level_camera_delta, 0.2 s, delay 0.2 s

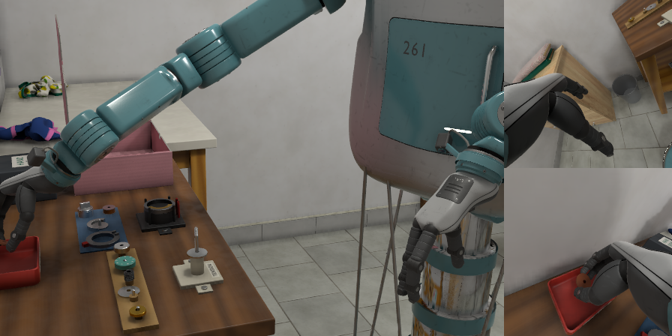R -399 443 922, -29 88 -37, -79 0 61, 26, tips 15 25 124, 24 66 125, 6 67 125. L 241 406 742, 0 100 0, 75 0 66, 96, tips 15 12 123, 21 -106 124, 4 -106 125. Camera 1306, 0 33 94, 100 0 0

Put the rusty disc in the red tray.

R498518495500500500485t501509498i499496499m500496499 L500500500
